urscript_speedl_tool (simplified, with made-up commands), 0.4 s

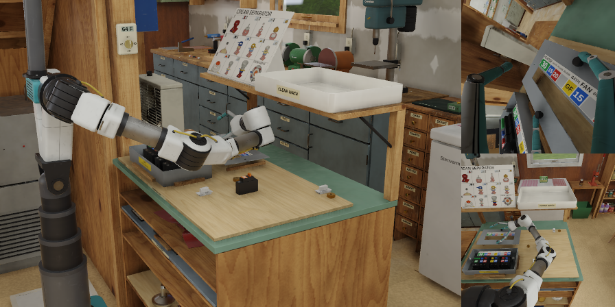R -36 581 2116, -43 42 80, 20 91 -37, 162, tips 0 -67 204, 88 44 198, -87 44 197. Base. Camera 1558, 0 30 95, 100 1 0

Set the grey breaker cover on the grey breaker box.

speedl(in_tool([-0.166, -0.075, -0.033, 0.00, 0.00, 0.00]), a=5)
rq_move(40)
set_thumb([0.000, 0.000, 0.000])
set_index([0.000, 0.000, 0.000])
set_middle([0.000, 0.000, 0.000])
set_base([0.000, 0.000, 0.000])
